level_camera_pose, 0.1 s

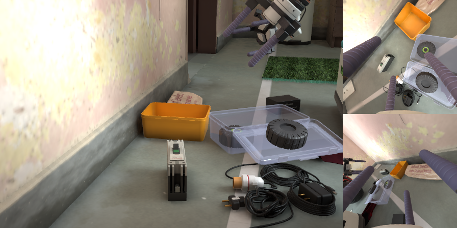R 275 193 1523, -82 7 -56, -57 -18 80, 116. L 186 164 1024, -63 75 17, 61 35 71, 112. Camera 444, 0 31 95, 100 1 0
R569548631418507444443482580116 L547541506437575517561535571112

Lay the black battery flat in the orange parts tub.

R571548636418507444443482580116 L547547518436576513556533576112
